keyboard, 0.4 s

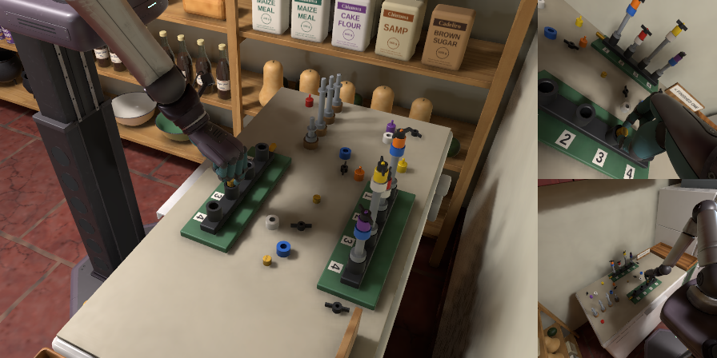R -81 644 737, 3 100 -1, 90 -3 -44, 4, tips 15 33 124, 16 60 125, 7 45 63, -11 43 56, -22 41 51. Base. Camera 739, 0 66 75, 100 0 0

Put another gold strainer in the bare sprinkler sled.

> f1 z5 thumb -1 -13 2 index -2 13 2
